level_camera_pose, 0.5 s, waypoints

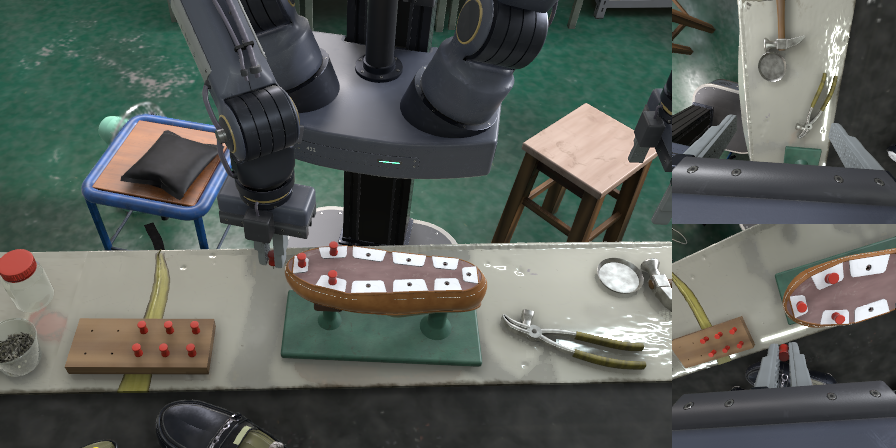R -82 674 557, -1 100 0, 97 1 -23, 11. L 434 630 650, 0 100 0, -4 0 -100, 110. Base. Camera 886, 0 74 67, 100 0 0
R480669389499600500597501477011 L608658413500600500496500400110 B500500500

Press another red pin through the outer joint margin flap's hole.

R509670388500600500597500477000
